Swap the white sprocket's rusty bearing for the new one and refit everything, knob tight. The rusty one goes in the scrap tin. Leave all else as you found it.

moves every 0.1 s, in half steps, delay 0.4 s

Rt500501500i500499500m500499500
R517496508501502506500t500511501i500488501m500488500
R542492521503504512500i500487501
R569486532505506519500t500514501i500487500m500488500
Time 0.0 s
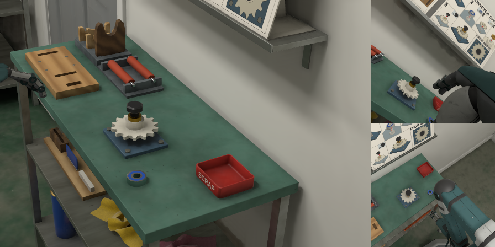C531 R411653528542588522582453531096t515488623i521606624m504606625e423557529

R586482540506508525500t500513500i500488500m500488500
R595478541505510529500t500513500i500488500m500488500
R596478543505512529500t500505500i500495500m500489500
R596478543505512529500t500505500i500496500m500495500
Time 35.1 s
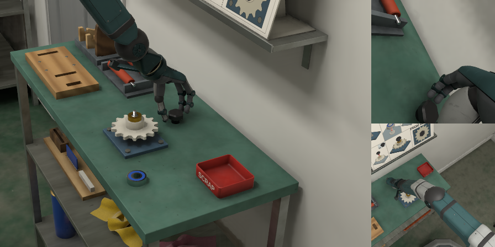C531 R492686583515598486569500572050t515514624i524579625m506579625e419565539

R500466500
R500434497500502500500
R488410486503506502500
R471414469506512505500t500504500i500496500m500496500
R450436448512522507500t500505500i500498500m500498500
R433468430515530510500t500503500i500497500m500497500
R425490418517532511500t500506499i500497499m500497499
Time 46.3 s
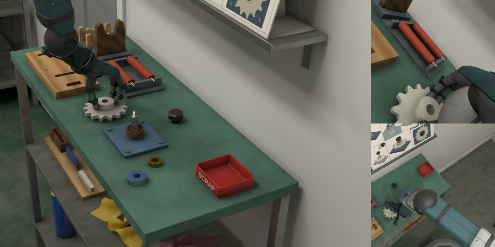C531 R448687591502600502575498566035t515522624i524573625m507573624e411550553

Rt500499500i500499500m500499500
Rt500498500i500502500m500502500
Rt500496500i500504500m500504500
Rt500493500i500507500m500507500
Rt500493500i500506500
Rt500496500i500502500m500502500
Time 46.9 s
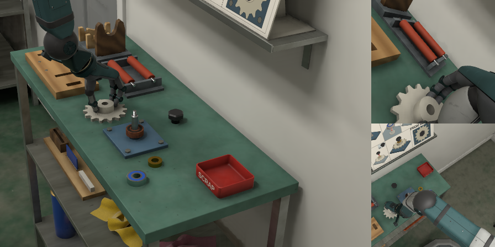C531 R448687591502600502575497567037t515521624i524573625m507574625e411550553

hold
Rt501501500
hold
hold
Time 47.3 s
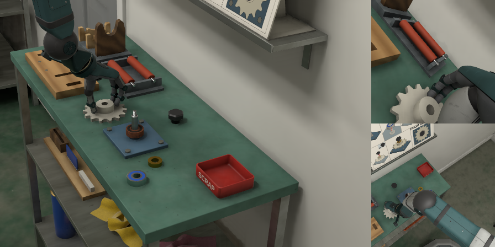C531 R448687591502600502575497567051t515514624i524580625m507580625e411550553

R500470500
R501438498
R509412489500504500500
R518412474500506500500t500501500
R535432449500512500500t500505500i500498500m500498500
R550462427499518502500t500501500i500500501m500500501
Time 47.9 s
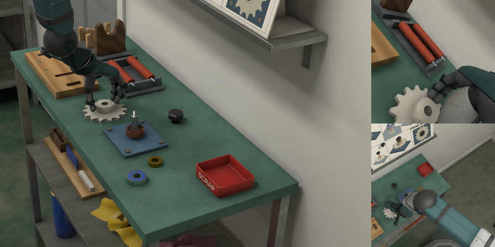C531 R448683591503600502575497567050t515514624i524579625m507580625e411548553

R559484412499522502500t500507500i500497500m500497500
R563496407499524502500t500498500i500499500m500499500
R562502409500522500500i500500499
R557508415500520500500i500501500m500501500
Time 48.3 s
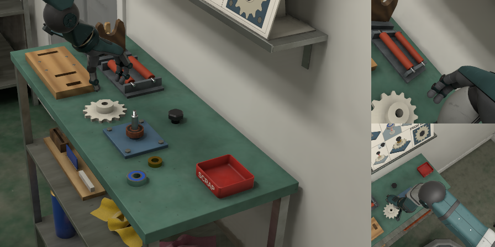C531 R453668584503600502579496562047t515516624i524579625m507579625e412532549

R540528440500514500500
R523552467500508500500
R508568486
R502566494
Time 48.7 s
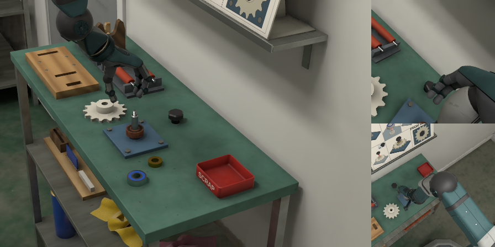C531 R465667566502600502587497548046t515516624i524578625m507578625e419530538

R500554497
R501540498
R501522498
hold
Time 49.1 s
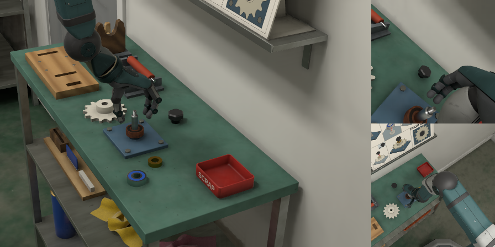C531 R469679560502600501590498544048t515515624i524578625m507578625e423542534

hold
Rt500506500i500494500m500494500
Rt500503500i500499500m500499500
Rt500511499i499495499m500496499
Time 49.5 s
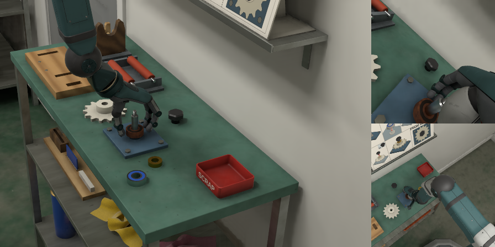C531 R469685560502600501590497544048t515515624i524578625m507578625e424547534

Rt500504500i500495500m500495500
Ri500496500m500496500
Rt500497501i500502501m500496501
Rt501509498i500498499m500498499
Rt501519496i499492499m499494498
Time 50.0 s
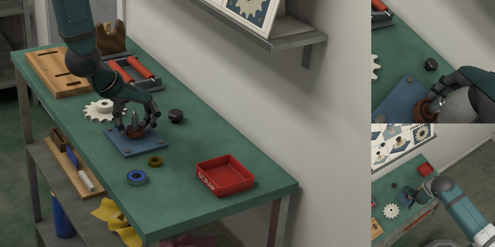C531 R469685560503600501590497544039t515521624i523574625m507575625e424547534

Rt501521495i499491498m499494497
Rt501517496
Rt501518496i499491498m500491498
Rt501519496
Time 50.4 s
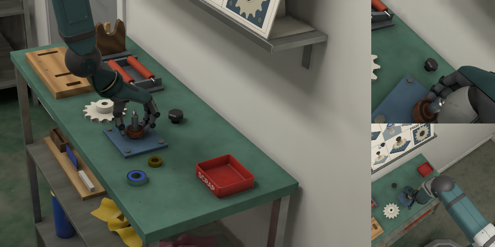C531 R469684560503600501590497544036t516521624i524573625m507572625e424547534

Ri499491498
R500496500t502521495i499490498m500491497
R500476500
R500454500
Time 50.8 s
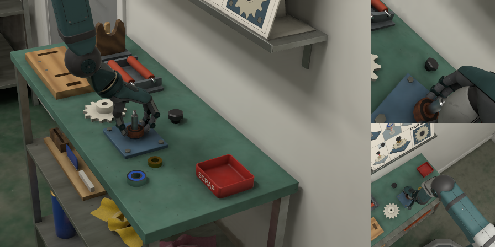C531 R469685560503600501590497544035t515522624i524572625m506572625e424547534

R500438500t501522494m500490497
R500436500t502525493i499488498m500489497
R502442501t502526492i499488497m499488496
R502450501
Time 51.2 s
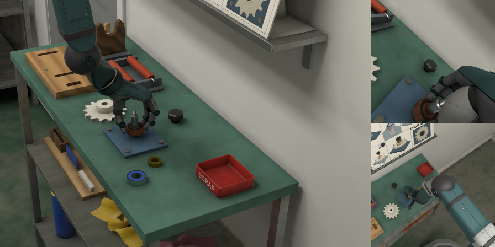C531 R469682560503600501590497544034t515522624i524572625m506572625e424546534

R500468500
Rm500488496
hold
hold
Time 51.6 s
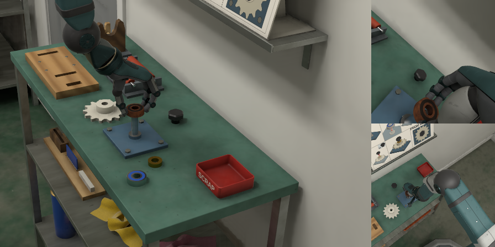C531 R469668560503600501590497544034t515523624i524572625m506572625e422532533

R525500481503510502500
R551500461506522505500
R573500443508530506500
R582498435509532507500
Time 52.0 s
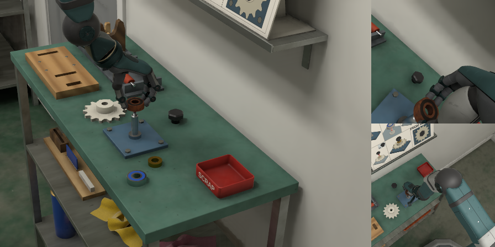C531 R469667560503600501590497544034t515523624i524572625m506572625e422530533

R587498431509534507500
R588498430511534506500
R588500427511534506500
R589498425511534506500
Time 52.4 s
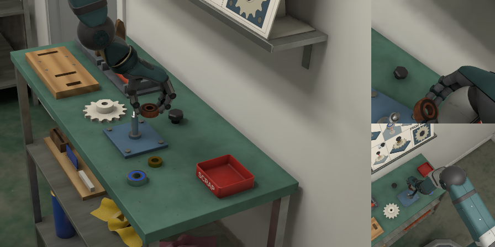C531 R480667552499600505596499529034t515523624i524572625m506572625e424532527

R588498427509532505500
R587500428510530503500
R584512432510530503500
R578526437510526503500
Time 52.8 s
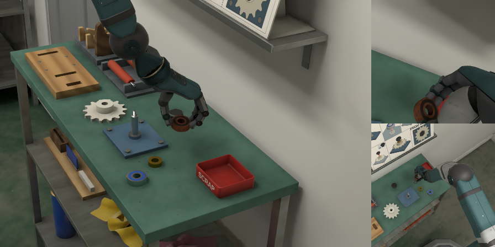C531 R500667537496599514600504502034t515523624i524572625m506572625e430538515

R549540457506516502500
R519546479
R501532496
R498514499
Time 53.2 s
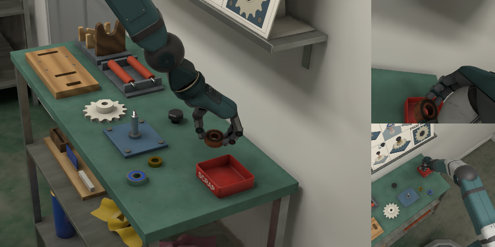C531 R517669524497597522598508482034t515523624i524572625m506572625e432551507

R501500498501500498500
hold
R497502500
R487516500
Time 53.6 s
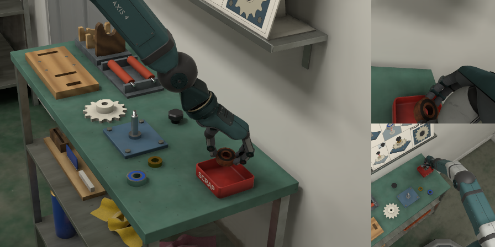C531 R519676521497597523598508479034t515523624i524572625m506572625e432559505

R480530500
R484538500
R493540499
R498536499
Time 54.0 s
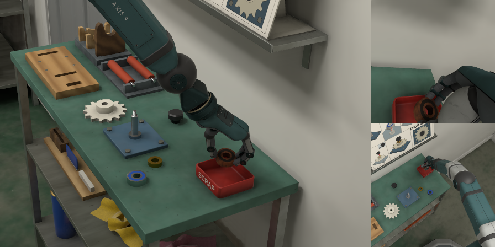C531 R519676521497597523598508479034t515523624i524572625m506572625e432559505

R498528499
R500514500
R500504500
hold
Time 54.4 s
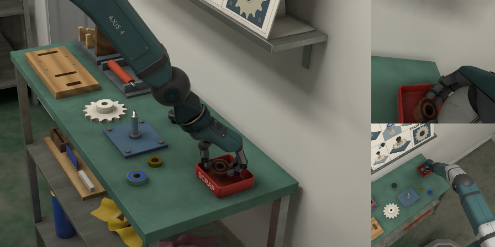C531 R516685521497597523598508479034t515523624i524572625m506572625e430567505

hold
Rt502519495i498491498m500490497
Rt501507499i499497500m500497499
Rt500499500i500501500m500501500
Rt500497500i501503500m500503500
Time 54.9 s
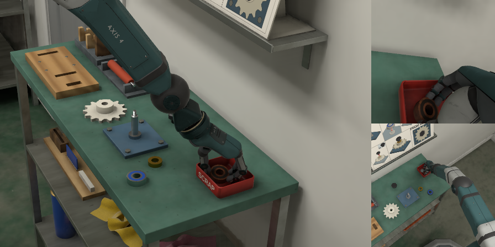C531 R516687521497597523598508479034t515523624i524572625m506572625e430569505

Rt500497500i500503500m500504500
hold
Rt500497500i500501500m500501500
Rt500498500
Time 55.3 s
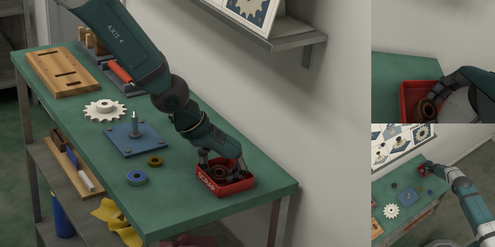C531 R516687521497597523598508479037t515521624i524574625m507573625e430569505

Ri500499500
Rt499498500
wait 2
R500470500t499498500
R497438500
R487410500498496499500t500499500
R467410500496492499500t500498500i500503500m500502500
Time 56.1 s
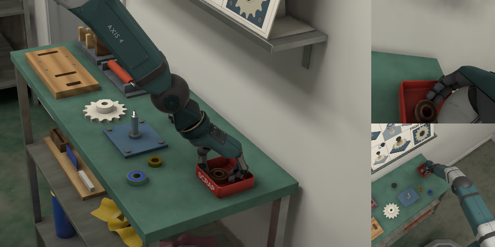C531 R516687521497597523598508479042t515518624i524575625m507576625e430569505

R439432500491484495500
R410460501487478494500i500503500
R393484500484474495500
R389496499484474495500
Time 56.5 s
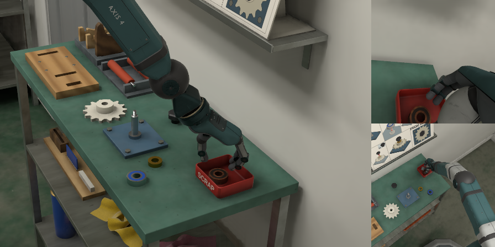C531 R515677521498597523598507480044t515517624i524575625m507576625e432556505

R388504501484472495500
R390510500484474495500
R406530500485476496500
R426554500488482496500
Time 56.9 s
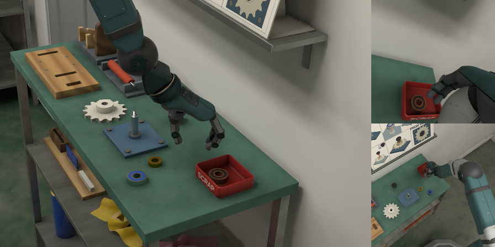C531 R500666520499599515600502493047t515515624i524578625m507578625e431536506

R459566501494490498500
R484560500
R497536500
hold
